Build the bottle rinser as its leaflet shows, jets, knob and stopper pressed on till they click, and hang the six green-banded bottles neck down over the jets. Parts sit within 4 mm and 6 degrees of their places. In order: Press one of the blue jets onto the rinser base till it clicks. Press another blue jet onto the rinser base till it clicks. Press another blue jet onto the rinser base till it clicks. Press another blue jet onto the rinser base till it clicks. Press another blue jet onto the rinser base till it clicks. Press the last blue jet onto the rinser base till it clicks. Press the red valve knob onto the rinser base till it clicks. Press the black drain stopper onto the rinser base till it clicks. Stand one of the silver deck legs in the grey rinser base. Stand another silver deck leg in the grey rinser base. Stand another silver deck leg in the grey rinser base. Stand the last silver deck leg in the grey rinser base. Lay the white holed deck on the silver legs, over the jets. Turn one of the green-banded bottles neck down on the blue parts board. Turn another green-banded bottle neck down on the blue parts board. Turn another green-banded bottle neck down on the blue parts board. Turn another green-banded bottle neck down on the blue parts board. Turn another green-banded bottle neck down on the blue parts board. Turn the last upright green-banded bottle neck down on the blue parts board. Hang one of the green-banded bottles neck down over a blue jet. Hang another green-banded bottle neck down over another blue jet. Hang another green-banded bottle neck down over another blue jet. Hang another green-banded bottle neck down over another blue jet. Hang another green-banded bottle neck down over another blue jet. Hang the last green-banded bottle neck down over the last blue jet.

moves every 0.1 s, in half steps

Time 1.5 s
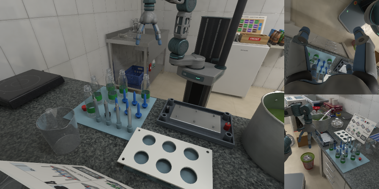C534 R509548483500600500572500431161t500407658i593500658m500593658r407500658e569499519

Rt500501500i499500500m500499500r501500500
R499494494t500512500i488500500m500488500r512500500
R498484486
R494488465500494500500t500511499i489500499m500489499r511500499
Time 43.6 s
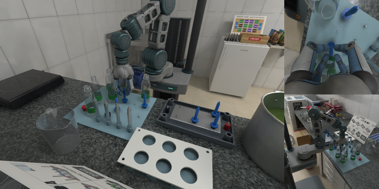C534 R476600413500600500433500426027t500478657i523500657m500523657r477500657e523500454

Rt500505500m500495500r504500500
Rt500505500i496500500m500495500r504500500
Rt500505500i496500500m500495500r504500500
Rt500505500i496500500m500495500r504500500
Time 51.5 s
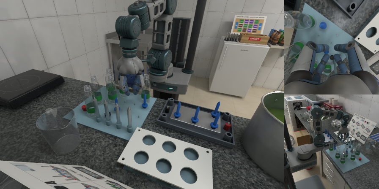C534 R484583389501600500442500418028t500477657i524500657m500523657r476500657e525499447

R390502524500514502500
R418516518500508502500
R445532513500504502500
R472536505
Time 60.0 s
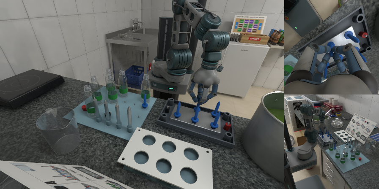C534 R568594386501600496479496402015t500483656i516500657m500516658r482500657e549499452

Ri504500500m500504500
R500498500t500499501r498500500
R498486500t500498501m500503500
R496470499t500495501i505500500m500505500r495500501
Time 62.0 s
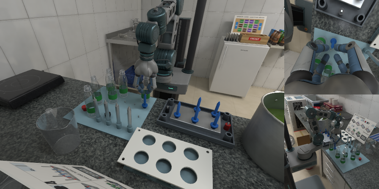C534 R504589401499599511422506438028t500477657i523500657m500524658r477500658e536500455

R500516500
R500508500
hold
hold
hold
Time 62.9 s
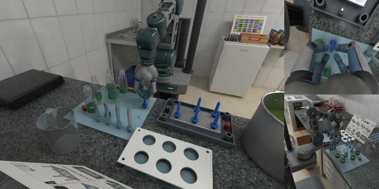C534 R504595401499599511422506438028t500477657i523500657m500524658r477500658e535500452

R500536500
R500526500t500505500i496500500m500495500r505500500
R500512500
Rt500505500i496500500m500495500r505500500
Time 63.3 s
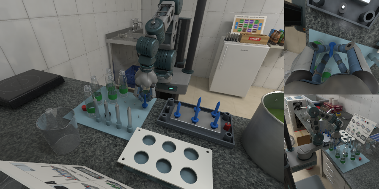C534 R504601401499599511422506438022t500480657i521500657m500521658r480500658e533499449

Rt500505500i496500500m500495500r506500500
Rt500505500i496500500m500495500r505500500
Rt500505500i496500500m500495500r506500500
Rt500505500i496500500m500495500r506500500
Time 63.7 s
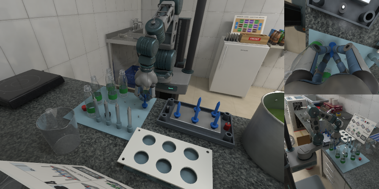C534 R504601401499599510422505438011t500486658i517500657m500516658r485500658e534499449

Rt500500499i496500501m500499500r501500500
Rt500500499i495500500r500500499
Rt500510495i488500493m500485492r515500492
Rt500519490i477500484m500473483r528500482
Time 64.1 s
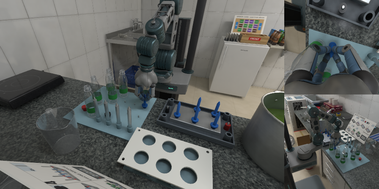C534 R504601401499599510422505438010t500486657i514500658m500515658r486500658e534499450

Rt500519490i476500484m500472483r529500482
R500498500m500473483
R500486500t500517491i477500485
R502470498r527500483
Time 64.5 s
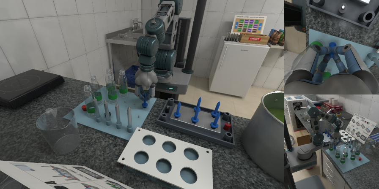C534 R504600401499599510422505438007t500488657i513500657m500514658r487500658e534499450

R513456488496492502500
R527450474494480503500
R543454460490462503500t500519489i474500482m500470480r530500480
R556462449488448503500t500521487i471500479m500467477r533500477
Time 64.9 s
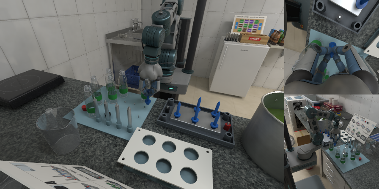C534 R509590396496600506431501427007t500488657i513500657m500514658r488500658e537500455

R566468446494440501500t500523485i468500476m500464473r536500473
R570470449500434500500
R574476463502432500500
R580482482502432500500m499464473
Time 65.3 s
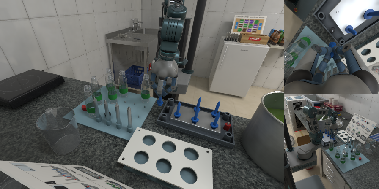C534 R523584386493600501472499404006t500489657i513500657m500514658r488500657e537500454

R583490504502434500500
R581498522504434501500
R577504535504440501500
R571508540506448499500
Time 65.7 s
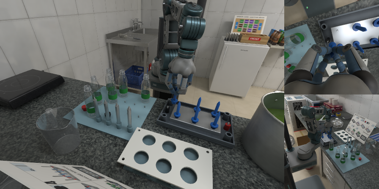C534 R541583389492600500518501402006t500489657i513500657m500514658r488500657e538501459

R558520533506462499500
R543530525504474500500t500520488i471500479m499466476r533500477
R524532513502486500500t500519488i472501480m499468477r531501478
R509526505t500520488i471501479m499466476r533501477
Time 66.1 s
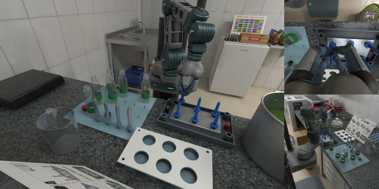C534 R550588395491600501539504408007t500489657i513500657m500514658r488500657e538501460

R500516500t500519488i472501480m499468477r531501478
R498508500t500516491i477501485m499473482r526501483
R498502500i477501485m499472482r526501483
Ri477501485m499472482r527501483
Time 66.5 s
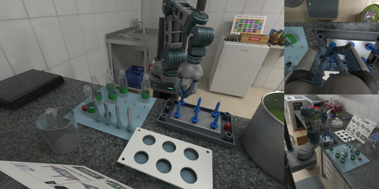C534 R550591395492600501539504408007t500488657i513500657m500514658r488500658e538501459

Ri477501485m499472482r527501483
Ri477501485m499472482r527501483
Ri477501485m499472482r527501483
R500500502496500499500i477501485m499472482r527501483
R500504502490500499500i477501484m499472482r527501482
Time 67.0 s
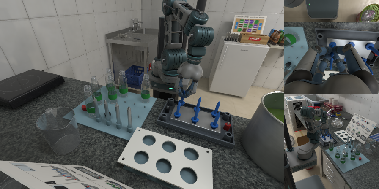C534 R550591395492600500539503408007t500488657i513500657m500514658r488500658e538501460

R500508502490500501500i476501484m499472482r527501482
R502510502494500501500i476501484m499472482r527501482
R500512500t500515491i477501485m499472482r527501483
R498512500i477501485m498472482r527501483
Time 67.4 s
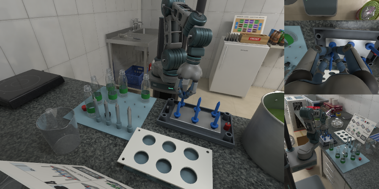C534 R550592395492600495539498408007t500488657i513500656m500514658r488500658e538502463

R498514500t500518490i473501482m498469479r530501480
R500520502t500520488i470501479m499466476r533501476
R498524502t500523485i468500476m500464473r536500473
R498500500
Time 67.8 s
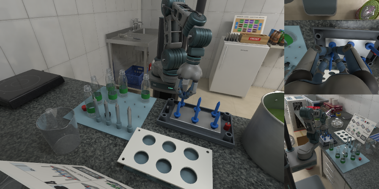C534 R551593395492600494539497408006t500489656i513500656m500514658r488500657e538502463

hold
hold
hold
hold
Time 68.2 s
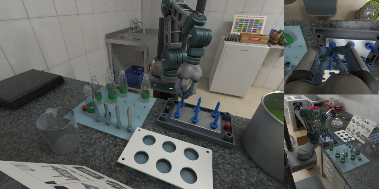C534 R550593395492600495539499408006t500489656i513500656m500514658r488500657e538502463

hold
R500502502
hold
R498504502
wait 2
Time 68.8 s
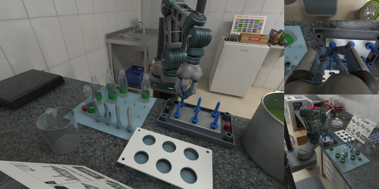C534 R550593395492600495539498408006t500489656i513500656m500514658r488500657e538502463

R500502502
R502500500
hold
R500498498t500522486i469500477m500465474r535500474
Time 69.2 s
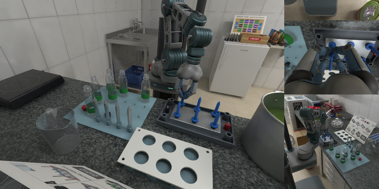C534 R551593395492600495539499408006t500489656i513500656m500514658r488500657e538502463

R498498498t500517490i476500484m500472482r527500482
R498502498t500516491i477500485m500473483r526500483
R500506498
R500506500t500517490i476500484m500472482r527500482
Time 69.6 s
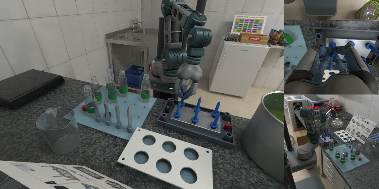C534 R550593394492600495539499408007t500489656i513500656m500514658r488500657e538502462

Rt500519488i473500481m500469479r530500479
Rt500522487i470500479m500466476r534500476
R498504502t500523485i468500476m500464473r535500473
R497502504
hold
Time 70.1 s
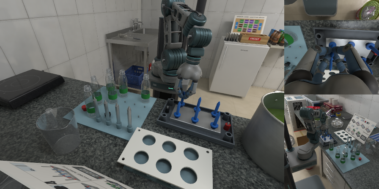C534 R550593395492600495539498408006t500489656i513500656m500514658r488500657e538502463

R500500504r535500474
hold
Ri468500477m500465474
R502496500t500517490i476500484m500472482r527500482
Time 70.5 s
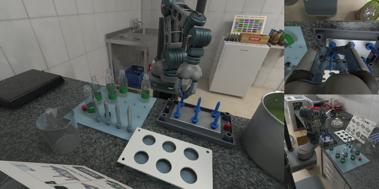C534 R550593395492600495539499408006t500489656i513500656m500514658r488500657e537502463

R504498500t500516491i477500485m500473483r526500483
R502502500
R500506500
R500506500t500517490i476500484m500472482r527500482
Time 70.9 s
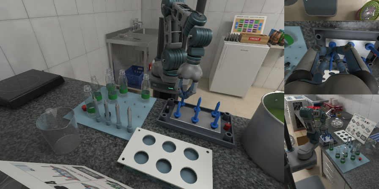C534 R551593395492600495539499408007t500489656i513500656m500514658r488500657e538502463

Rt500519488i472500481m500469479r530500479
R498506500t500522486i469500478m500466476r533500476
R498504498t500523485i468500476m500464473r535500474
R500502496
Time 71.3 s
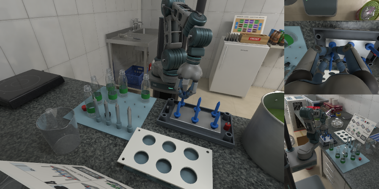C534 R551593395492600495539499408006t500489656i513500656m500514658r488500657e538502463

hold
R500500498
hold
R500502498t500520488i472500481m500468478r531500479
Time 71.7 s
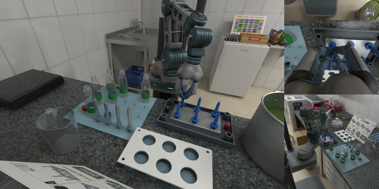C534 R551593394492600495539499408006t500489656i513500656m500514658r488500657e538502462

R500504498t500516491i477500485m500473483r526500483
R500506498t500517490i476500484m500472482r527500482
R500506500t500519488i473500481m500469478r530500479
R498504502t500521486i469500478m500465475r533500476
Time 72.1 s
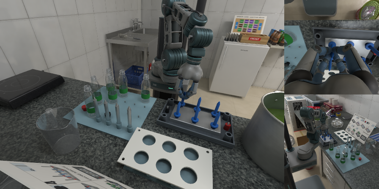C534 R551593394492600495539499408006t500489656i513500656m500514658r488500657e538502462

R496502500t500523485i468500476m500464473r535500474
hold
R498502498
R496500499
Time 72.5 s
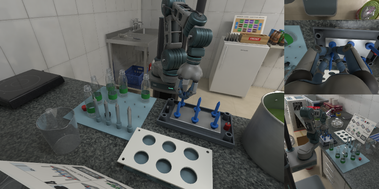C534 R550593394492600495539499408006t500489656i513500656m500514658r488500657e538502462

R496500500
R498502500t500519488i472500481m500468478r531500479
R500504500t500516491i477500486m500473483r526500484
R500506500i476500485m500472482r527500483
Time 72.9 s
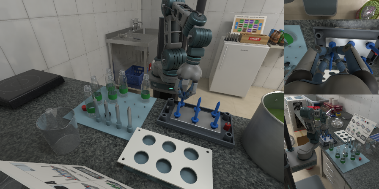C534 R550593394492600495539499408007t500489656i513500656m500514658r488500657e538502462

Rt500519488i473500481m500468478r530500479
R500504502t500521486i470500478m500465475r534500475
R499502504t500523485i468500476m500464473r535500473
hold
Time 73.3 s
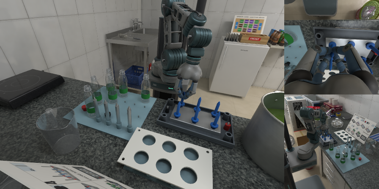C534 R550593394492600495539498408006t500489656i513500656m500514658r488500657e538502462

Rr535500474
R498500502
R497500504
R498502502t500519488i472500481m501468478r531500479
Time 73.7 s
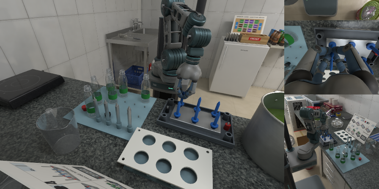C534 R550593395492600495539499408006t500489656i513500656m500514658r488500657e537502463

R500504500t500516491i477500485m501473482r526500483
hold
R500504500
R500506500
